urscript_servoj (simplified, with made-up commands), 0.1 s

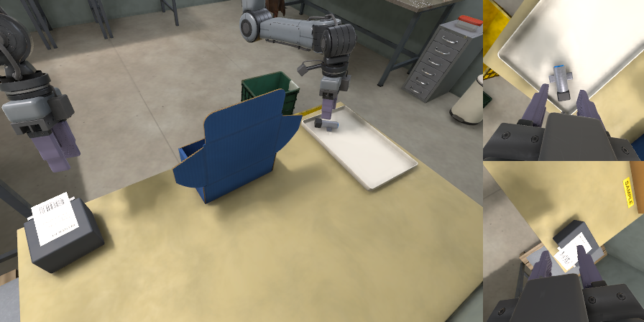R joints 65 29 -57 68 -78 -34 22, 658 -208 177, 33 8 -94, 94 2 34, 44. L joints 9 4 32 98 -36 -99 56, 458 458 72, 12 15 -98, 80 -61 0, 49. Torso joints 487. Base. Camera 1028 58 555, -63 14 -76, 17 98 4
right: servoj([1.1265, 0.5046, -0.9942, 1.1883, -1.3562, -0.5879, 0.3758])
right: rq_move(135)
left: servoj([0.1650, 0.0663, 0.5519, 1.7120, -0.6360, -1.7329, 0.9837])
left: rq_move(122)
set_torso([0.487])
set_base([0.000, 0.000, 0.0000])

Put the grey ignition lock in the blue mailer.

left: servoj([0.1304, 0.1023, 0.4577, 1.6911, -0.5292, -1.7210, 1.1714])
left: rq_move(141)
set_base([0.000, 0.000, -0.0004])
